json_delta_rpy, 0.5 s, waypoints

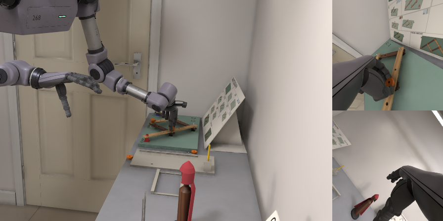R 351 -149 346, 70 8 -71, 60 48 64, 96, tips 15 -12 123, 26 105 124, 5 106 125, -16 106 122, -40 102 103. L 345 494 65, -2 0 -100, 28 -96 0, 18, tips 16 -32 124, 22 -66 125, 5 -63 125, -11 -40 62, -27 -38 56. Base. Camera 1070 -998 690, -43 85 -31, 88 47 6

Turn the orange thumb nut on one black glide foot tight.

{"right": {"position": {"x": 0.3, "y": 0.3, "z": 0.1}, "rotation": {"roll": 0.0, "pitch": -0.1, "yaw": 0.0}, "index": {"index_x": 0.0, "index_y": -0.1, "index_z": 0.0}, "middle": {"middle_x": 0.0, "middle_y": -0.1, "middle_z": 0.0}, "ring": {"ring_x": 0.0, "ring_y": -0.1, "ring_z": 0.0}}, "left": {"position": {"x": -0.8, "y": 0.6, "z": 0.1}, "rotation": {"roll": -0.1, "pitch": -0.6, "yaw": -59.8}, "grip": 0.03, "thumb": {"thumb_x": 1.4, "thumb_y": -15.6, "thumb_z": -5.2}, "index": {"index_x": -1.0, "index_y": 10.2, "index_z": -2.8}, "middle": {"middle_x": 0.0, "middle_y": 7.3, "middle_z": -2.9}, "ring": {"ring_x": 0.0, "ring_y": -0.5, "ring_z": -4.3}, "little": {"little_x": 0.0, "little_y": -0.5, "little_z": -2.9}}, "base": {"forward": 0.1, "left": -0.1, "turn_left": 0.0}}
